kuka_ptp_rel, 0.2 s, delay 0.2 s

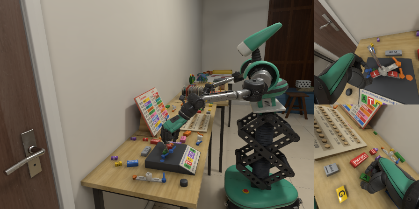R joints 52 69 -62 118 -115 44 -159, 460 -173 15, -9 15 -98, 86 51 0, 17, tips 15 24 124, 16 69 125, 6 43 74, -10 40 66, -21 39 60. L joints 65 80 -51 45 95 -53 -2, 488 743 122, 11 -15 -98, -82 -58 0, 17, tips 15 -24 124, 16 -69 125, 6 -44 72, -10 -40 66, -22 -39 59. Torso joints 212. Base. Camera 253 1570 519, 32 -91 -25, -95 -32 -4

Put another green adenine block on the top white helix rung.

R: PTP_REL {A1 -0.20, A2 0.55, A3 0.02, A4 0.30, A5 0.17, A6 -0.36, A7 -0.14}
R: GRIP(14.7)
R: SET_thumb({thumb_x -0.1, thumb_y 3.3, thumb_z 0.0})
R: SET_index({index_x 0.1, index_y -1.1, index_z 0.0})
L: PTP_REL {A1 -3.60, A2 4.43, A3 -0.40, A4 6.61, A5 3.09, A6 1.46, A7 2.15}
L: GRIP(17.5)
